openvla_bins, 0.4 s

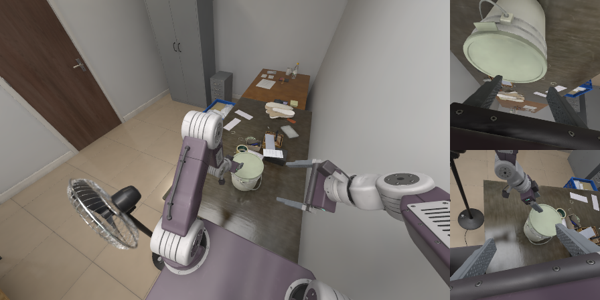R 201 105 491, -41 10 91, 36 -90 26, 110. L 54 68 859, 35 -2 94, -88 -34 32, 83. Camera 940, 0 -69 -73

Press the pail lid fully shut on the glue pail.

128 127 129 128 128 128 255 100 129 110 128 128 128 255
